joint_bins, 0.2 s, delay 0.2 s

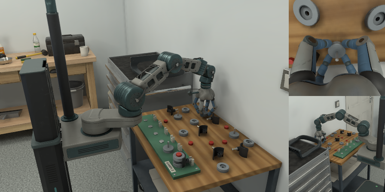R joints 19 -36 57 60 0 63 -23, 706 94 29, 0 0 -100, 76 64 0, 44, tips 0 -31 156, 31 0 156, 0 32 157, -32 0 157. Torso joints 541. Base. Camera -38 -1086 714, 28 88 -39, 95 -31 -3

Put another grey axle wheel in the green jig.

150 104 99 170 128 115 130 46 128 127 128 128 128 128 128 128 128 128 128 129 128 128 128 128
